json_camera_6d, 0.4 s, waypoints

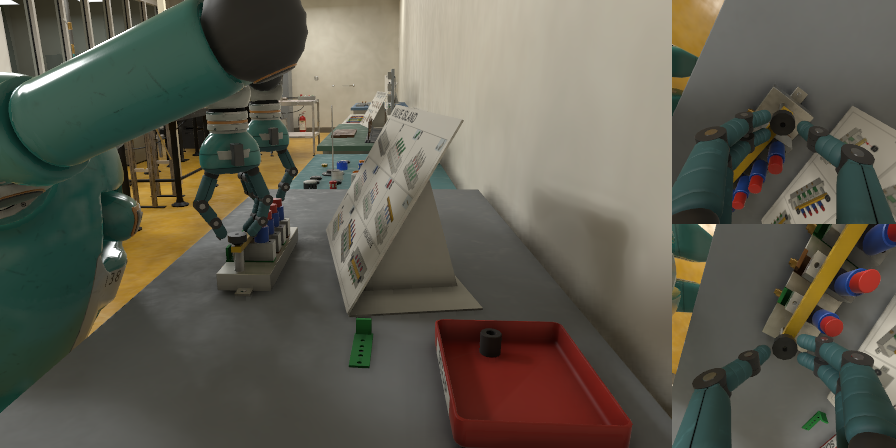R -155 5 808, 2 96 27, 89 -15 44, 29, tips 0 -24 145, 12 22 146, -12 22 147. L -132 -59 1033, 2 97 26, 87 -15 48, 28, tips 0 23 146, 12 -22 147, -12 -22 147. Base. Camera 317, -2 -96 -27
{"right": {"position": [-0.155, 0.005, 0.808], "rotation": [-0.459, -0.233, 0.857, 0.888, -0.146, 0.436], "gripper": 0.029, "thumb": [0.000, -0.024, 0.145], "index": [0.012, 0.022, 0.146], "middle": [-0.012, 0.022, 0.147]}, "left": {"position": [-0.132, -0.059, 1.033], "rotation": [-0.500, -0.218, 0.838, 0.866, -0.145, 0.479], "gripper": 0.028, "thumb": [0.000, 0.023, 0.146], "index": [0.012, -0.022, 0.147], "middle": [-0.012, -0.022, 0.147]}, "base": [0.000, 0.000, 0.000]}

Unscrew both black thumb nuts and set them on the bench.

{"right": {"position": [-0.155, 0.006, 0.810], "rotation": [0.448, -0.256, 0.856, 0.894, 0.100, -0.438], "gripper": 0.029, "thumb": [0.000, -0.023, 0.145], "index": [0.012, 0.023, 0.147], "middle": [-0.012, 0.023, 0.147]}, "left": {"position": [-0.132, -0.057, 1.034], "rotation": [0.406, -0.248, 0.879, 0.914, 0.090, -0.397], "gripper": 0.028, "thumb": [0.000, 0.022, 0.146], "index": [0.012, -0.022, 0.147], "middle": [-0.012, -0.022, 0.147]}, "base": [0.000, 0.000, 0.000]}
